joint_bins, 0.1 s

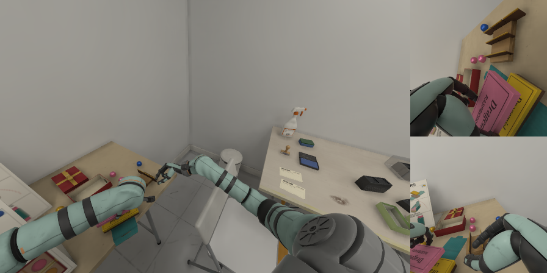R joints 25 31 -16 98 86 -56 48, 519 -104 124, -8 86 -50, 100 9 -1, 6, tips 13 26 104, 13 53 105, 5 36 63. L joints 72 24 -76 91 77 -129 120, 505 64 85, -5 44 -90, -100 -8 1, 36, tips 12 -6 104, 13 -71 105, 5 -38 52. Torso joints 271. Base. Camera 121 -50 615, 67 -47 -58, -54 -84 5

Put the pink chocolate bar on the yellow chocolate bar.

128 128 128 128 128 128 128 20 128 128 128 128 128 128 128 128 128 127 127 127 125 124 132 125 66 128 128 128 128 128 128 128 128 128 128 128 128 128
